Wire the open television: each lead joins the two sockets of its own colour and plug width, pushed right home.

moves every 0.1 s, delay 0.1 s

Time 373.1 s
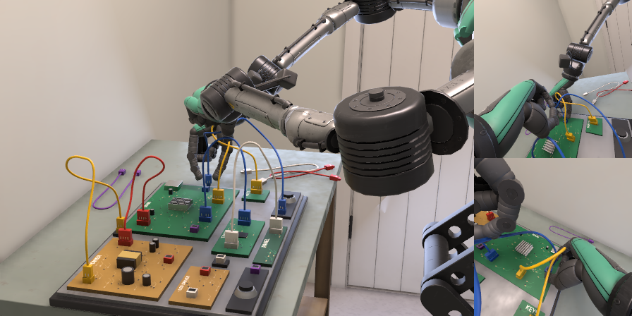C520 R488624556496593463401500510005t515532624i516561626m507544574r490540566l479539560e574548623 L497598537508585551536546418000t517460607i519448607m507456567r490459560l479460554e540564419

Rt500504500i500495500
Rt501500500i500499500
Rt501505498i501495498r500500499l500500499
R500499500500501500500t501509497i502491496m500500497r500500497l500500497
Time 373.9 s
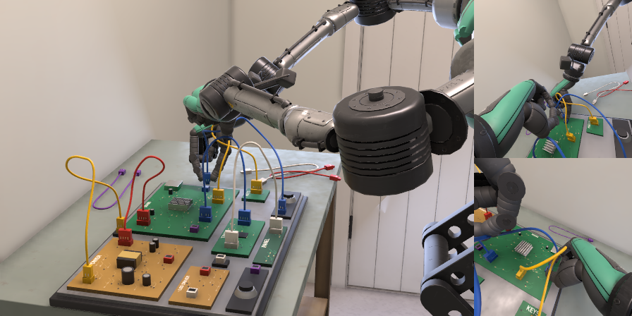C520 R488623556493593463402500519000t515535624i516557625m507544571r490540563l479539557e574549623 L497598537508585551535546418000t517460607i519448607m507456567r490459560l479460554e540564419

R498499497500510500500t500510497m500500497r500500497l500500498 L498498500
Rm500500497r500500497l500500498
R500500500
Rt501510497m500500497r500501497l500501498
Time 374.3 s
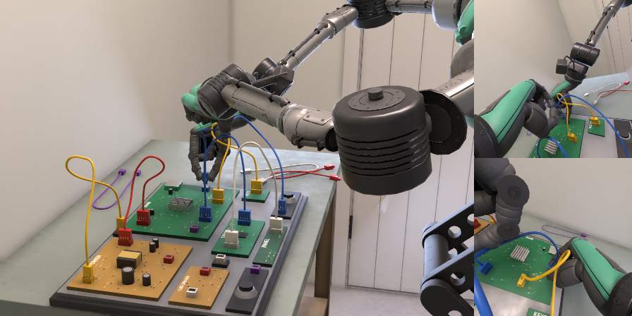C520 R487623555488593464405500530001t515535624i516557625m507544567r490540559l479540554e573550622 L496597537508585551535546419000t517460607i519448607m507456567r490459560l479460554e540564419

hold
Rm500500497l500501498
R500499500500502500500
R501498500500505501500m500501498r499501499l500501499 L501501500
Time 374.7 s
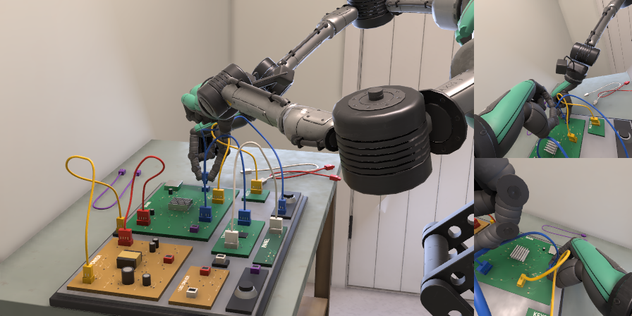C520 R487623555488593464405500531001t515535624i516557625m507544564r490541557l478541552e573550622 L496597537508585551536546419000t517460607i519448607m507456567r490459560l479460554e540564419

R502498499500507501500 L501503500
R502498499499508501500 L501503499
R501500499499506501500r500502499 L500504499
R501505500 L500507500
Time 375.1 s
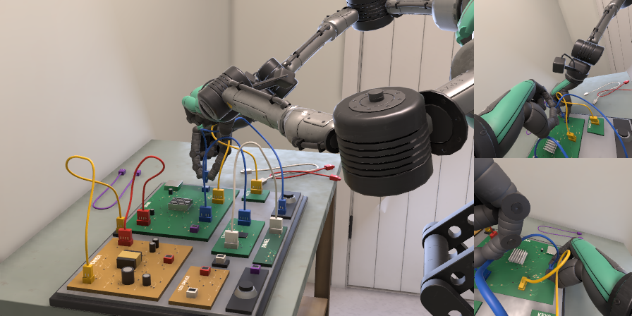C520 R488623555483592465409498541001t515535624i516557625m507545563r490542556l478542551e573552622 L496598537508585551536546419000t517460607i519448607m507456567r490459560l479460554e540564419

R501507500500501500500 L500508501
R500508501 L500506500
R500505500 L501503500
hold
